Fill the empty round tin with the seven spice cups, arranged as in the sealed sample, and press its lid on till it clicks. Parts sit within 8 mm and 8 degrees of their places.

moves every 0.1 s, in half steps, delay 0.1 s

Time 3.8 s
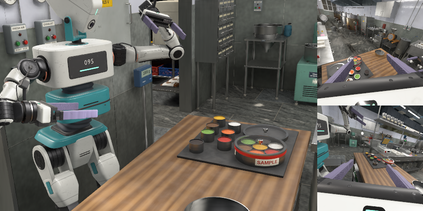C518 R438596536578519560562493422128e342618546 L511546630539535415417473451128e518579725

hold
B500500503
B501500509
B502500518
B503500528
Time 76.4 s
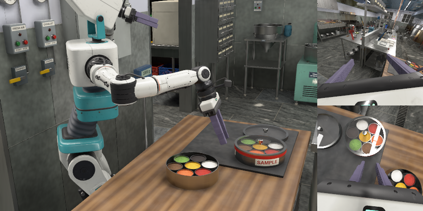C518 R561639564535593489471500404043e470579532 L496546743593535492502474404128e418579796

R573498573500488498500e575492544
R573498573499486496500e571494549 Le498500502
R573500573499486496500
R573498573499488496500
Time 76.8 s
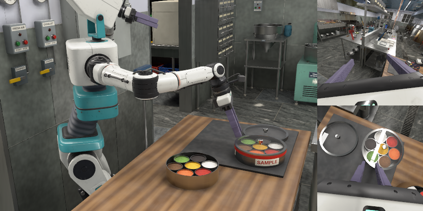C518 R577639581537593493481500402039e488578543 L496546743593535492502474404128e418579796

R575498572502488498500
R575500572500488498500
R573500573499488496500
R573500573499488496500
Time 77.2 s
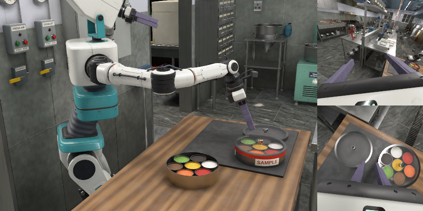C518 R594639597538592496490500401039e503578558 L496546743593535492502474404128e418579796

R572502571499488496500
R570504569499488496500
R554512553499490496500
R535520534499492496500
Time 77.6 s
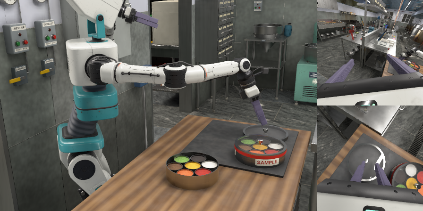C518 R609640612539592500499500400039e514579578 L497546743593535492502474404128e418579796

R518514514
R506504503500498498500
hold
hold
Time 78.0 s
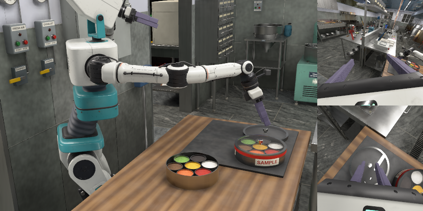C518 R612642615540591500502500400039e516581586 L496546743593535492502474404128e418579796

R502518498
R502536498
R500542500
R500538500
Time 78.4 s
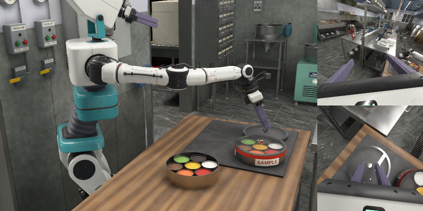C518 R613647615541591500502500400039e516582586 L496546743593535492502474404128e418579796

R500522500
hold
R500500500
R500500500500500500473
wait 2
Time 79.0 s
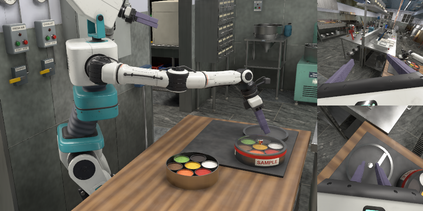C518 R613651615541591500502500400039e516585586 L496546743593535492502474404128e418579796

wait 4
R500500500500500500490
hold
hold
R500476500500502500500
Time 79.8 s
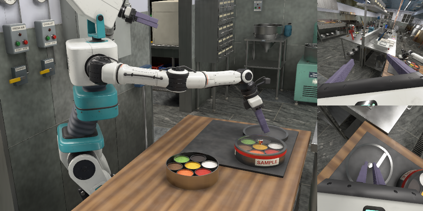C518 R613651615541591500502500400019e516585586 L496546743593535492502474404128e418579796

R500448500500506500500
R500420498500508498500
R495408495500510498500
R472428472500512498500e485458452
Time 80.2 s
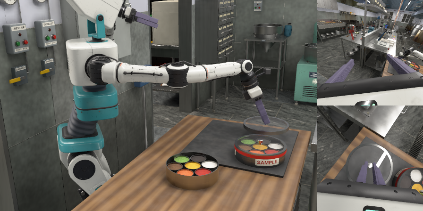C518 R612638615542591498497500400019e516580586 L497546743593535492502474404128e418579796

R444458447500512498500e469472409 Le502500502
R428484429502510500500
R421494426502510502500
R421502426500512502500
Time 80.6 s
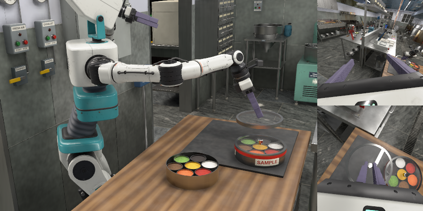C518 R600630603543590495489500401019e509574569 L497546743593535492502474404128e418579796

R421502426500512500500
R421502426500510500500
R421500426500510500500
R421500426500512500500
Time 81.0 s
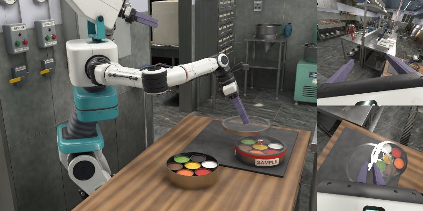C518 R583630587543590491480500402019e496575550 L496546743593535492501473404128e418579796

R421500426498512500500
R421502426498510500500
R421502426500510500500
R421500426500512500500
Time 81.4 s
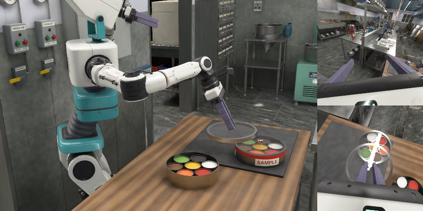C518 R565630571543589487472500404019e478577536 L497546743593535492502473404128e418579796

R421500426500512502500
R423500426500510500500
R423500426500510500500e401514481
R421500426498512500500e403518485
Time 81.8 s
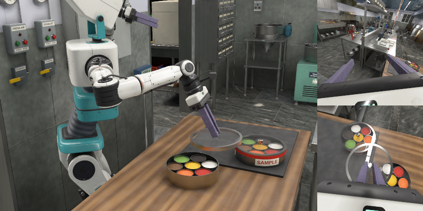C518 R548630554543589484464500407019e457579528 L497546743593535492502473404128e418579796

R423500428500512500500
R423506428500512500500
R428514433500512500500
R447528451498510500500e430512508
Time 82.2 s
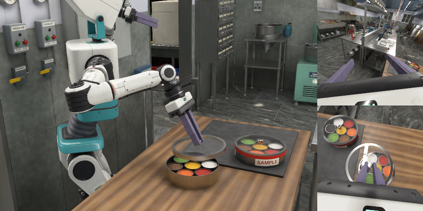C518 R531631539542589480456501410019e435582527 L496546743593535492502474404128e418579796

R470534472498508500500
R488522488
hold
hold
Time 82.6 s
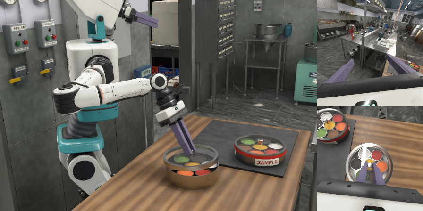C518 R525637533541588477452500412019e425584528 L497546743593535492502474404128e418579796

hold
R500510500
R500520500
R502516500
R502508500
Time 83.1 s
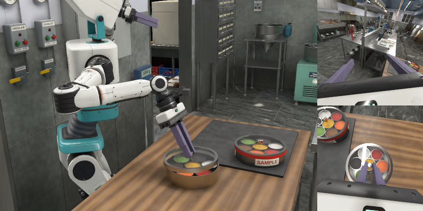C518 R525639533541588477452500412019e425584528 L496546743593535492502474404128e418579796

R506506497
R509504495
R508504497
R502508498503500504500
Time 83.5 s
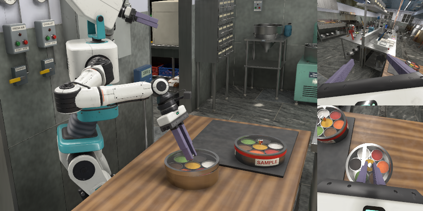C518 R526641532541588477452500412019e426584528 L496546743593535492502474404128e418579796

R500510500505500507500
R500510502505500509500
R500506500
hold
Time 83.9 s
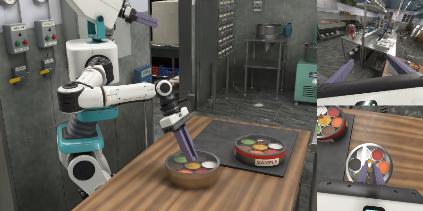C518 R526643532536591480452500412019e429583527 L496546743593535492502474404128e418579796

hold
R498510500
R498520500
R498528500
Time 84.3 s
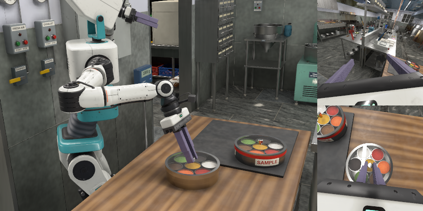C518 R526643532536591480452500412019e429583527 L496546743593535492502473404128e418579796

R498534500
R498536500
R498532500
R498522500e504506499
